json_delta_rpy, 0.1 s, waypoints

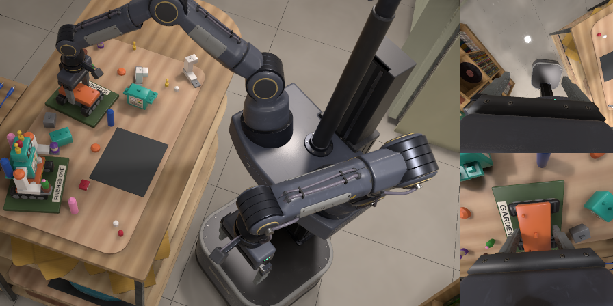R 462 -581 919, 0 0 -100, 88 47 0, 68. L 475 198 1190, 0 0 -100, 0 -100 0, 110. Base. Camera 860 432 2237, -42 -36 -83, -79 60 13

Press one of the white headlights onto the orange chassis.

{"right": {"position": {"x": -0.7, "y": 0.2, "z": 0.1}, "rotation": {"roll": 0.0, "pitch": -0.1, "yaw": -0.6}}, "left": {"position": {"x": -0.1, "y": 0.1, "z": 0.0}, "rotation": {"roll": -0.1, "pitch": -0.1, "yaw": 0.0}}}
